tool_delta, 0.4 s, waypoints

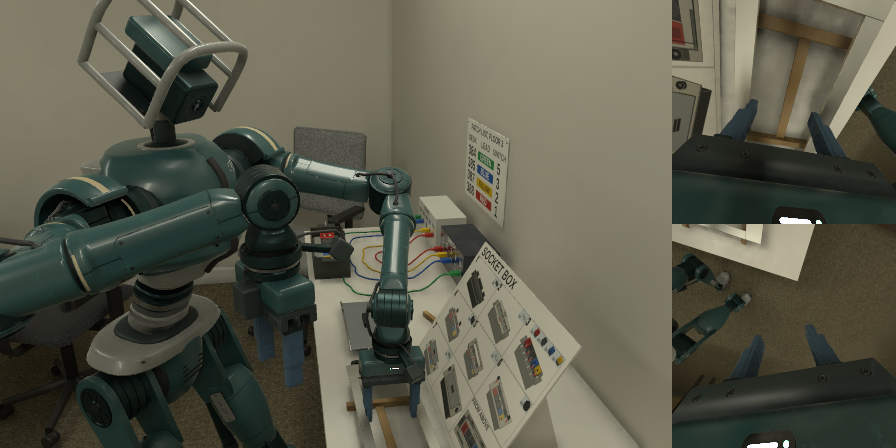R -80 392 606, 0 100 0, 56 0 -83, 58. L 80 683 885, -1 100 0, -99 -1 -11, 71. Base. Camera 728, -1 34 94, 100 3 0

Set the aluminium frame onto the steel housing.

R500500499 L428464439500500511539 B500500500
